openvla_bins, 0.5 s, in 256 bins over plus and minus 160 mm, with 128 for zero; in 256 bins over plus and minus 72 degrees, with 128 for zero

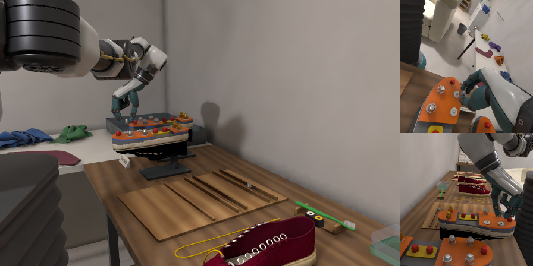R -248 -47 1119, 1 97 23, -97 6 -22, 11, tips 15 32 125, 24 59 126, 7 57 125, -10 43 56, -22 42 50. Base. Camera 418, -1 -97 -24

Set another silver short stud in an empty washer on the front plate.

127 128 128 129 128 128 0 128 128 128 128 128 128 128 128 128 128 128 128 128 128 128 128 128 128
